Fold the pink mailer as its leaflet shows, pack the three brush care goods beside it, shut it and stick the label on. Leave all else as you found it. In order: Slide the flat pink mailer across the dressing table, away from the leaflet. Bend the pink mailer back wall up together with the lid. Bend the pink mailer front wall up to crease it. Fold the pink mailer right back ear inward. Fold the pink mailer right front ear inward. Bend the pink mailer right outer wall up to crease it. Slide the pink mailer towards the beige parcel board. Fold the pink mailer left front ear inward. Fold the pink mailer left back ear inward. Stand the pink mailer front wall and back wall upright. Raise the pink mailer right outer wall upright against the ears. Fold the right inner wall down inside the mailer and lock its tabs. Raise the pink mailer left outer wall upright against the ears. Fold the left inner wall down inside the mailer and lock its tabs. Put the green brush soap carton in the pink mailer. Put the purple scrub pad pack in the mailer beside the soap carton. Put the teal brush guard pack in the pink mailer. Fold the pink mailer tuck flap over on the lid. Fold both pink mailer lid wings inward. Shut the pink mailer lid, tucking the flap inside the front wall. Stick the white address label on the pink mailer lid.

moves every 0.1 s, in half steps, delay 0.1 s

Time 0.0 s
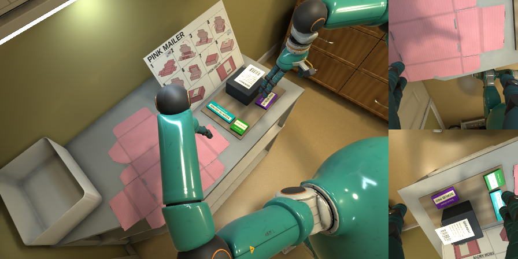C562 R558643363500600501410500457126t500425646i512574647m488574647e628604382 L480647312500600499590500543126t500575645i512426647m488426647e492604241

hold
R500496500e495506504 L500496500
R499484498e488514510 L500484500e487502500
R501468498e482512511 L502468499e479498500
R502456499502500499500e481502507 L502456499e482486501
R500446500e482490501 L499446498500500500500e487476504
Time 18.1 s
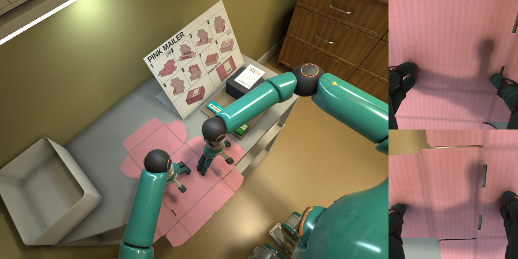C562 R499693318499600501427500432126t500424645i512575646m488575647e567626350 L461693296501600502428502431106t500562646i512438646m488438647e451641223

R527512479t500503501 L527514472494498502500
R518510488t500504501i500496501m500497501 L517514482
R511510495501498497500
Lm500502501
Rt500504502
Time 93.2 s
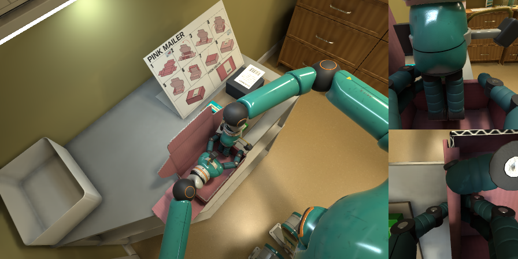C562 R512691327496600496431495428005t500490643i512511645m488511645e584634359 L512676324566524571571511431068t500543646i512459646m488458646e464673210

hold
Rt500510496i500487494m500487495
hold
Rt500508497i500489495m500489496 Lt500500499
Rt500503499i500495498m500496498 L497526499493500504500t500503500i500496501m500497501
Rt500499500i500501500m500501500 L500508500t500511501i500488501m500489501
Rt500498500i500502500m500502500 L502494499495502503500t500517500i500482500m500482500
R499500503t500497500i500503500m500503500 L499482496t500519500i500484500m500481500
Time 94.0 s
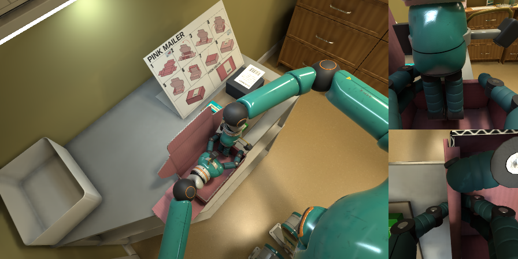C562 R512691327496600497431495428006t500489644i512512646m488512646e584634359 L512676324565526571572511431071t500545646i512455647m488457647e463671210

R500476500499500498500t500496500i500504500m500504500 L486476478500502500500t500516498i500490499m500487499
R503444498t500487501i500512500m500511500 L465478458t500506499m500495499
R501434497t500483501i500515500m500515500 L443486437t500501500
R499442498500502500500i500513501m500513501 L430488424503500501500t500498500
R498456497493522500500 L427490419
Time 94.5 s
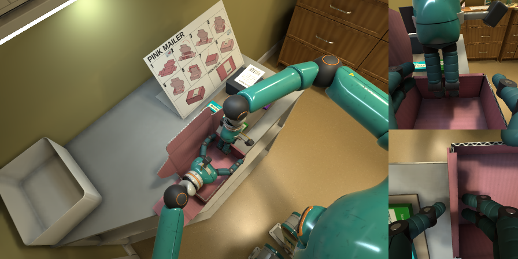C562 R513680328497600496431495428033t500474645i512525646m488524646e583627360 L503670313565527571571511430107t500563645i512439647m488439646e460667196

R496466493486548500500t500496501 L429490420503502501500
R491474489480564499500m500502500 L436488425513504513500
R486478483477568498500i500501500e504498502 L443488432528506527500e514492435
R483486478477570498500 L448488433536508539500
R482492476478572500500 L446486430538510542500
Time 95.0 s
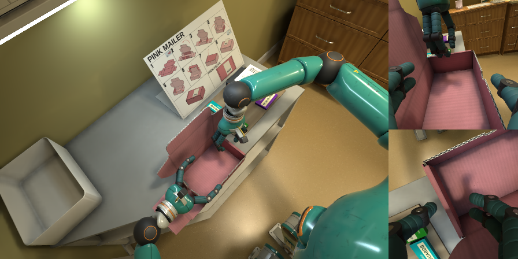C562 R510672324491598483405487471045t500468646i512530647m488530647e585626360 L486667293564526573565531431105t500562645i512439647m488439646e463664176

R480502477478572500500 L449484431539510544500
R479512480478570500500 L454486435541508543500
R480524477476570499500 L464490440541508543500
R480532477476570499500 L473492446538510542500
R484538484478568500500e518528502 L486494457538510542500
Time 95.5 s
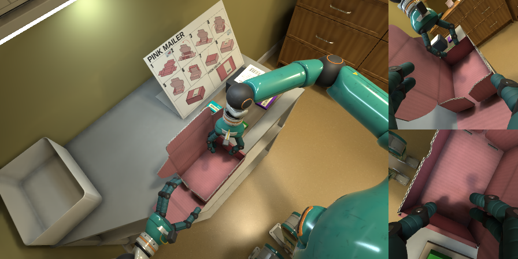C562 R504674318476593473409488539045t500468646i512530647m488530647e587633361 L474662275559524577537577448105t500562645i512439647m488439646e472668164

R492544488481562501500 L498498468538508542500
R497554495488540501500 L514512471534508537500
R501564497 L529526471529508533500
R502558499 L539542472528506532500
R500544500500500500500 L545552470527506530500
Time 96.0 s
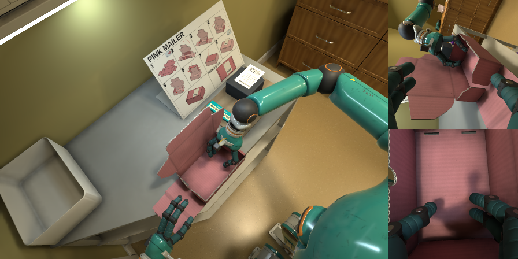C562 R502687315466590473429495570045t500468646i512530647m488530647e591641360 L476664266557520580505596472106t500562645i512439647m488439646e482676161

R500532500 L532536479518504519500
R502526499 L514514493507502507500
R502528499 L503504501
Rm500501502
hold
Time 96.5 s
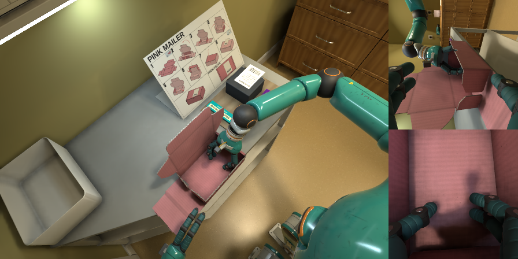C562 R502692316465590473429493571045t500468645i512530647m488529645e592644360 L483672262556517581490598486106t500562645i512439647m488439646e493683158

hold
Rm500502503
hold
Rm500503503 L497500502
L494500502
hold
Rm500504503
hold
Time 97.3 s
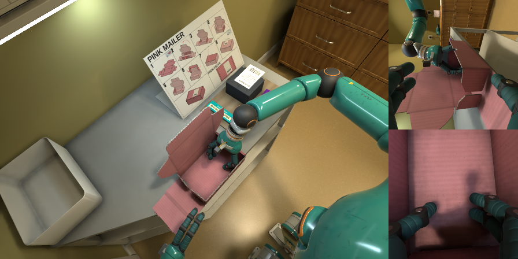C562 R502692316465590474430493571045t500468645i512530647m488529646e592644360 L482672262556517581490598486106t500562645i512439647m488439646e493682158

hold
Rm500505504 L503536508
Rt500501500 L504566514500498500500
L501564516
Rm500506504 L493546519
Rm500507503 L482528527
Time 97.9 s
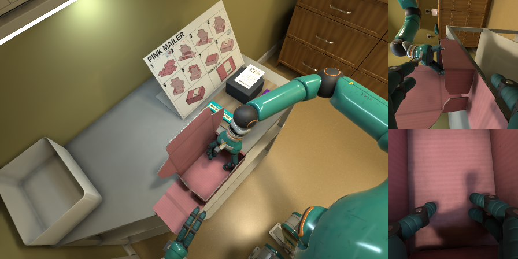C562 R502692316464590474430492571045t500468646i512530647m488529646e592644360 L483683264556517581490599486106t500562645i512439647m488439646e496686160

L473514532
L474504529
Rm500508503 L480498523
L484482508502502499500
R503528498t500501500m500508503 L486468500503504498500e479486502
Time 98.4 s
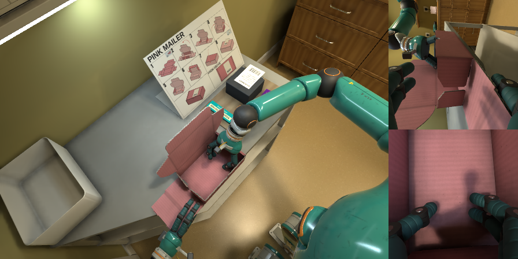C562 R502692316464590475430492571044t500469645i512530647m488529646e592644360 L477684271556517581491599486106t500562645i512439647m488439646e491687167

Rm500508503 L491460501505504497500
Rm500509503 L493458507507506496500
Rt500499500 L491462516508506494500
L487470523508504494500t500496501
L480476535508504494500t500495502
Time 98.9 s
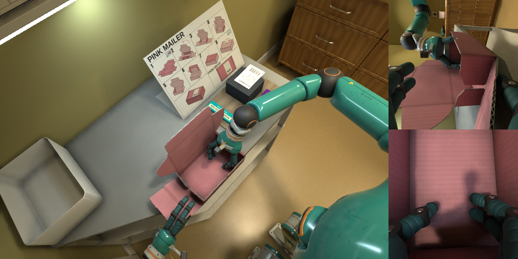C562 R502692316464590475430492571043t500470645i512530647m488530646e592643360 L475674273560509579494600493109t500565644i512439647m488439646e486686171

Rt500498500 L473480542508502494500t500494502
Rm500509503 L473486542508502494500t500494502
L479490541509502492500t500494501
Rt500497500m500510503 L496492534514500488500
L511496527519500485500
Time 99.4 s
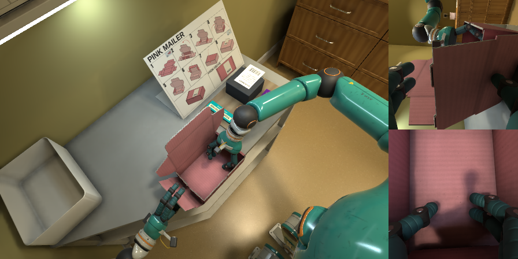C562 R502692316464590475430492571043t500470645i512530647m488529646e592643360 L470669283562498578501600502105t500561646i512439647m488439646e482688183

L510498515514500488500
L503500508
Rt500497501m500511504
hold
L499504503502500499500t500496500i500504500m500505500
Rt500496501m500512504 L496510508503502498500t500490500i500512500m500513501
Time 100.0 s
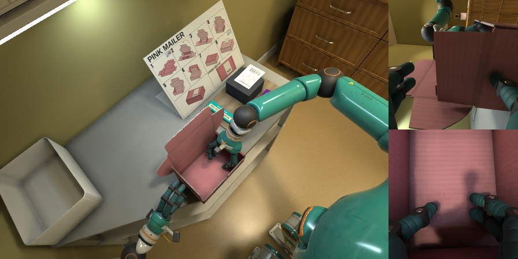C562 R502692316464590475430492571044t500469645i512530647m488529646e592643360 L471669284562490578506600508104t500560646i512439647m488439646e485690186

Rm500512503 L492518513503504498500i500512500m500513501
L496522512t500492500i500512500m500513500
L501522509502502499500t500494500i500512500m500511500
L503522508500500500500t500497500i500512500m500511500
Rt500495501m500513503 L503522508498500501500t500497500i500512500m500512500
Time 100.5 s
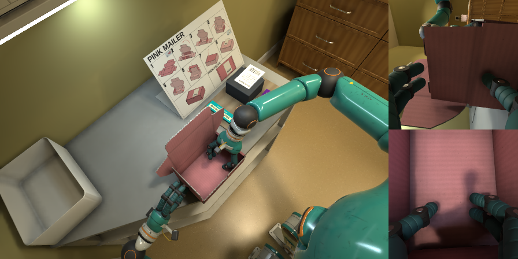C562 R502692316464590475430492571044t500470645i512530647m488530647e592643360 L470673286563489577507599509072t500546645i512456647m488456647e485691189

L504524507495500503500t500496500i500510500m500511500
L504522507493500504500t500495500i500505500m500505500
Lt500496500i500504500m500504500
Lt500496501
Rt500494500m500514503 Lt500500501i500501500m500501500
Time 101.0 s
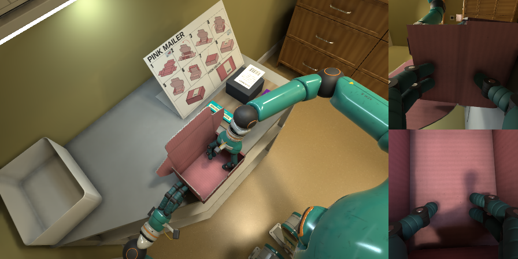C562 R502692316464590475430492571044t500469646i512530647m488530647e592643360 L470677286563493577504600506053t500537645i512466647m488467647e485691189

L502504503t500494500i500505499m500506499
L503504505497502502500t500486498i500511498m500511498
L506506508486512512500t500482496i500514497m500513497
Rm500515503 L505508511475522524500t500500501i500497501m500496501
Rt500495501 L503506512468516528500t500508502e439452502
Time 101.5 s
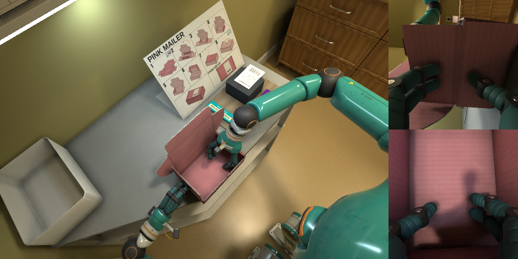C562 R502692316464590475430492571045t500468645i512530647m488529646e592643360 L471677287566499575500600501032t500526644i512476645m488476645e482689189

L505504511468504531500t500512503i500488503
Rm500516503 L509502511468500531500i500491501m500493501
L511500512467500534500t500501500
L510500515466500535500i500498500m500495501
L512502514464500536500i500502500
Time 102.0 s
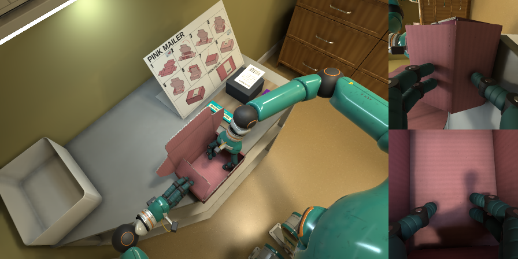C562 R502692316464590475430492571045t500468645i512530647m488530646e592644360 L473679289566539565472592473049t500534646i512465647m488469646e468677189

Rt500495501 L511504512464500536500i500503500
Rm500516503 L509506513464500536500
L509506513464500536500i500502500m500501500
L509506513462500537500i500502500m500503500
Rt500495501m500516503 L508506512463500539500
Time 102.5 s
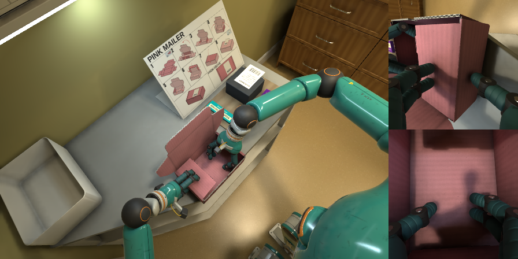C562 R502692316464590474430492571045t500469645i512530647m488530646e592644360 L476680292546577545445564446050t500533646i512467647m488465647e457662197

L508508512462500540500i500502500
L508510512462500540500
L505512511462500540500i500502499m500501499e494454588
Rm500516503 L504514509463500539500e496442584
L503516508466500535500e501442577
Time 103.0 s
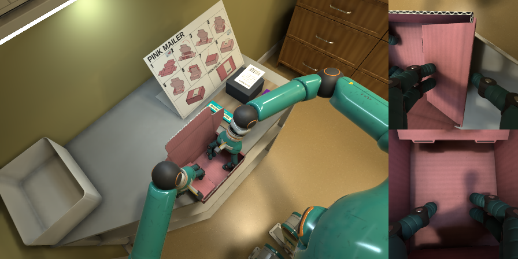C562 R502692316464590474430492571045t500469646i512530647m488530646e592644360 L478683294509599509429513431047t500533646i512469646m488469647e452646223

L501512504478500522500e503464548
Rm500517503 Li500500501
hold
Li500500501
hold
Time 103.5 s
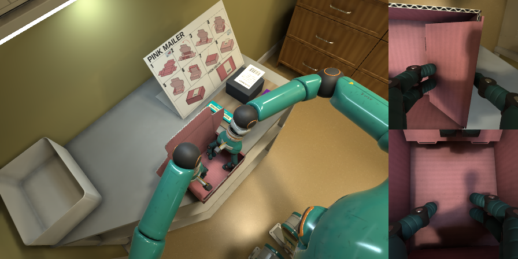C562 R502692316464590474430492571045t500469646i512530647m488530646e592643360 L478685294496600496429495430047t500533646i512469646m488469646e453642229

L498504501498500501500t500495499m500504500
L497512499494500506500t500492500m500507501
L496520498489500509500t500494499i500505499m500504500e502490518
L493524497487500513500e503484522
L492522498487500513500t500495499i500508499m500504499e504486521
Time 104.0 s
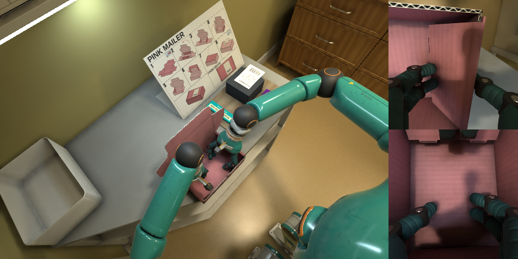C562 R502692316464590474430492571045t500469646i512530647m488530646e592644360 L478687294492599492429489430039t500528645i512470647m488472647e453641231

L493520497489500512500e506488520
L493516497489500509500e505490518
Lt500497500i500504500m500503500
Rt500494500 L497504499497500502500t500497500m500503500
Lm500503500
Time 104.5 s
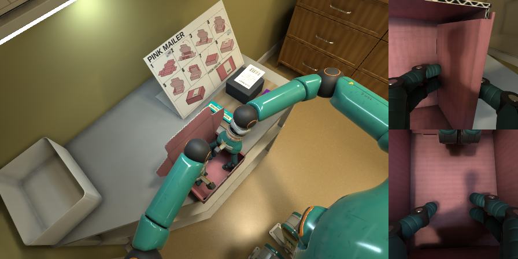C562 R502692316464590474430492571045t500469646i512530647m488530646e592644360 L476691293483597483431476432029t500523645i512476646m488476646e454638236

hold
R498502501500500500500m500518503 L496504501500500500500
hold
Rt500496500 Lt500499499
Rt500499500m500503500 Lt500498499
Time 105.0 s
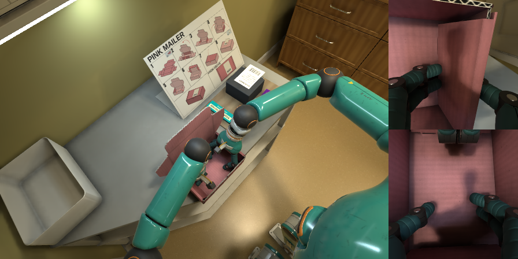C562 R501691316464590475430491571056t500464646i512530647m488543649e592643360 L476691293483597483431476432027t500522645i512477646m488477646e454638236

Rt500501500m500499500
R500500500500500500500m500496499
Rt500502500m500493499 Li500503500m500503500
Rt500503500m500491499 L499504498t500495499i500505500m500505500
Rt500503500m500490499 Lt500494498i500505499m500505499
Rt500495500i500508500m500500499 Lt500493498i500506499m500506499
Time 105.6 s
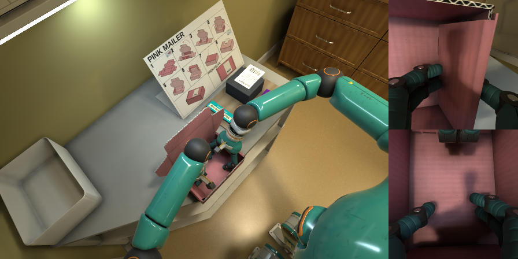C562 R501691316464590475430491571051t500466646i512530647m488537648e592643360 L476691293482597483431476432027t500522645i512478646m488478646e454638236

Rt500490500i500512500m500507499 L495504496502500499500t500492498
L493504493502500496500t500490497i500507498m500507498e492488484
Rt500493500 L492504491507500493500t500490497i500507498m500507498e488482474
Rt500496500 L492504491511500488500t500490497i500508498m500508498e486486464
Rt500497500 L492504491514500486500t500489497i500509498m500509498
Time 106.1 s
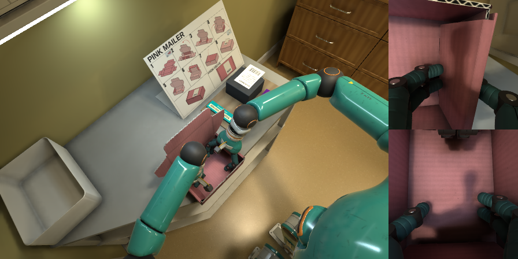C562 R501691316464590475430491571068t500457646i512541647m488542647e592643360 L475691292486598487430481431023t500520644i512479646m488479646e453636233

L493504493515500483500t500489496i500510497m500510497
Rt500500499 L493506493515500483500t500489496i500512497m500512497
R498498501501500497500t500501500 L494508494516500484500t500489496i500513496m500513496
R501478504502500492500 L497508495513500487500
R503458508 L497506495508500490500t500488496i500514496m500514496
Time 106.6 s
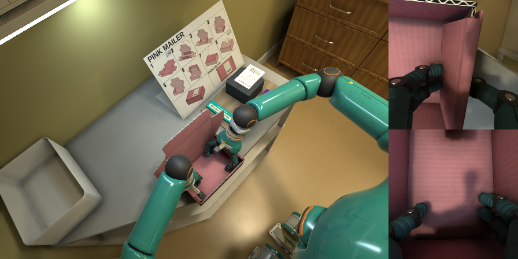C562 R502689316466591475430493571069t500456646i512542647m488542647e591642360 L474691290501600502429502430020t500517643i512480646m488479646e449636219

R499448506495500503500 L498506497
R494448499487500516500 Lt500487495i500515495m500515495
R486454490476498528500
R477464479467496537500 Lt500486495i500514495m500515495
R469472472463496542500
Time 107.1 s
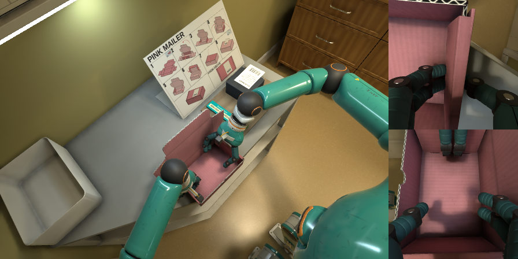C562 R499677315454581464430492571069t500456646i512542647m488542647e595641361 L473691290503600503429504430012t500514642i512485645m488484645e449636217

R466478467464496543500 Lt500485495i500514495m500514495
R462484461464496543500 L501502502t500487495i500513495m500513495
R456490455463496542500
R452496450468496536500 Lt500486494i500514495m500514495
R451502448476496528500e472562458
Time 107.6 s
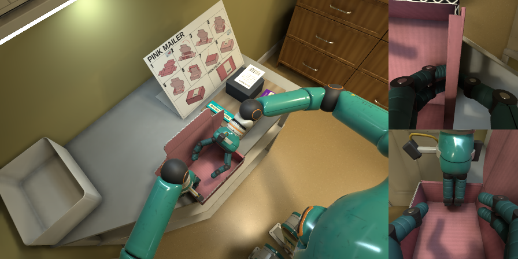C562 R488671304432542439430489571069t500456646i512542647m488542647e601660356 L473692290503600503429505430004t500510642i512489644m488488645e449636217

R451508444484498516500
R452516443490500507500
R470510462
hold
hold
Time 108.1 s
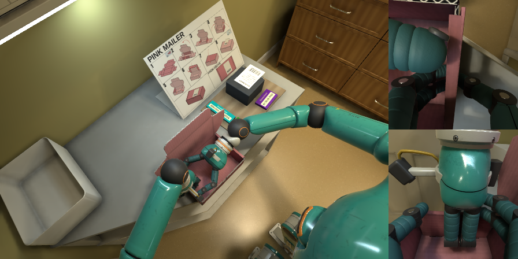C562 R478673291429527435430489571069t500456646i512542647m488542647e591670346 L473691290503600503429505430004t500510643i512489645m488489645e449636218

hold
hold
hold
R500512500 Lt500488495i500513494m500513494
R498522501 Lt500489496i500512495m500512495
R498522501 Li500511495m500511495
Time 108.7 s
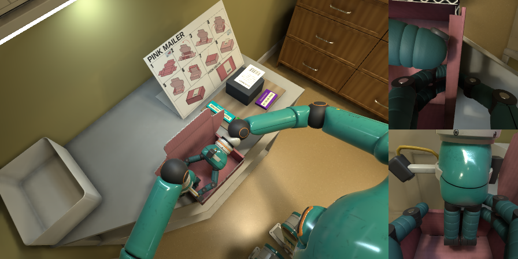C562 R478675291429527435430489571069t500456646i512542647m488542647e592671346 L473691290503600503429505430004t500510643i512489645m488489645e449636217

R500518500 Lt500490496
R500518500 Li500510496m500510495
R499514498
R499510498 Lt500491496
R499508498 Lm500510496
